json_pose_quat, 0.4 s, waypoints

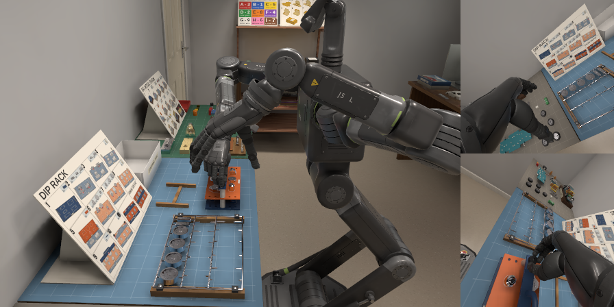R 340 77 109, 0 -1 -100, 25 97 0, 12, tips 20 31 125, 20 63 125, 4 53 125, -10 42 62, -21 41 56. L 305 473 370, 0 0 -100, -100 0 0, 96, tips 15 12 123, 21 -106 124, 4 -106 125, -13 -107 122, -28 -104 102. Base. Camera 273 1121 687, 3 -91 -42, -100 -4 0
{"right": {"position": [0.340, 0.077, 0.109], "rotation": [0.002, 0.124, 0.992, -0.003], "gripper": 0.012, "thumb": [0.020, 0.031, 0.125], "index": [0.020, 0.063, 0.125], "middle": [0.004, 0.053, 0.125], "ring": [-0.010, 0.042, 0.062], "little": [-0.021, 0.041, 0.056]}, "left": {"position": [0.305, 0.473, 0.370], "rotation": [0.001, -0.708, 0.707, -0.002], "gripper": 0.096, "thumb": [0.015, 0.012, 0.123], "index": [0.021, -0.106, 0.124], "middle": [0.004, -0.106, 0.125], "ring": [-0.013, -0.107, 0.122], "little": [-0.028, -0.104, 0.102]}, "base": [0.000, 0.000, 0.000]}

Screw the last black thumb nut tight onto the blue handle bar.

{"right": {"position": [0.340, 0.078, 0.109], "gripper": 0.019, "thumb": [0.009, 0.029, 0.124], "index": [0.031, 0.060, 0.124], "middle": [0.008, 0.065, 0.125], "little": [-0.021, 0.041, 0.055]}, "left": {"position": [0.304, 0.473, 0.370]}}
